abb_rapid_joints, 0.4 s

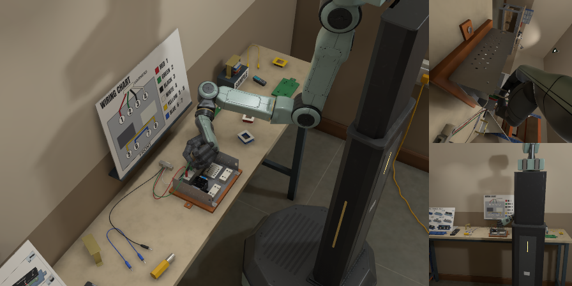R joints -24 1 97 72 -97 -158, 345 378 85, 16 90 -41, -98 18 2, 0, tips 20 48 129, 25 63 131, 8 52 80, -13 49 71. Torso joints 726. Base. Camera -427 1306 1472, 40 -56 -73, -81 -59 0
MoveAbsJ [-24.1,0.7,97.3,72.5,-97.4,-157.7], vmax, fine, tool0;
g_MoveTo 0.0;
Set_thumb [20.3,48.4,128.7];
Set_index [25.1,62.9,130.7];
Set_middle [8.4,52.1,80.4];
Set_ring [-13.2,49.5,71.2];
Set_torso [725.5];
Set_base [0.0,0.0,0.0];

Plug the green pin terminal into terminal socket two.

MoveAbsJ [-24.2,1.0,94.7,72.1,-96.7,-159.6], vmax, fine, tool0;
Set_thumb [22.9,54.5,125.6];
Set_index [26.0,56.1,126.7];
Set_middle [8.4,53.0,81.7];
Set_ring [-13.2,50.0,72.7];
Set_base [0.1,0.0,0.0];
